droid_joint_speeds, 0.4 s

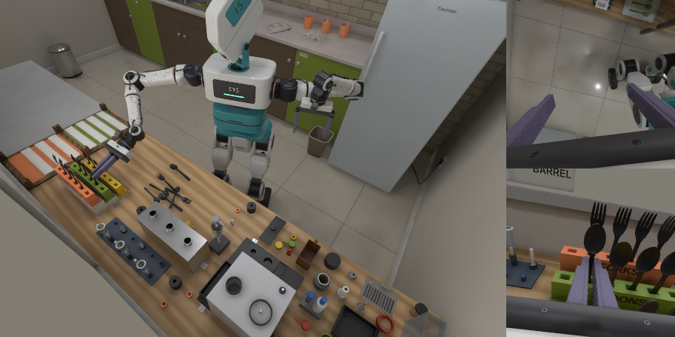R joints 59 76 -83 105 -12 -49 104, 614 -498 148, 91 -33 -26, -34 -94 1, 8. L joints 87 105 -47 139 122 -114 41, 199 380 264, 0 0 -100, 0 -100 0, 128. Torso joints 328. Base. Camera 1148 314 1016, -65 -13 -75, -24 97 4

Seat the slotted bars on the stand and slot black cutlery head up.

[-0.06, -0.05, -0.01, -0.06, -0.10, 0.00, 0.09, 1.00, 0.00, 0.00, 0.00, 0.00, 0.00, 0.00, 0.00, 0.00, 0.000, 0.000, 0.000, 0.000]
